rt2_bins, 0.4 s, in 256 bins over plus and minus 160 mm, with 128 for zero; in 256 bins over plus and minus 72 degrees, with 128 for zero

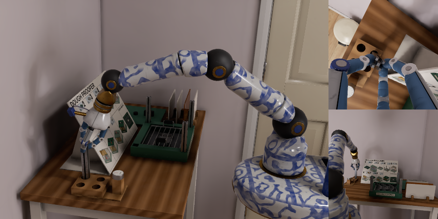R 733 81 145, 37 -3 -93, -9 -100 -1, 9, tips 0 -26 145, 5 3 146, -5 3 145. Base. Camera 399 1289 767, 6 -93 -36, -100 -8 4

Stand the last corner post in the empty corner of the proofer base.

0 125 126 156 128 128 128 201 128 128 128 128 128 128 128 128 128 128 128 128
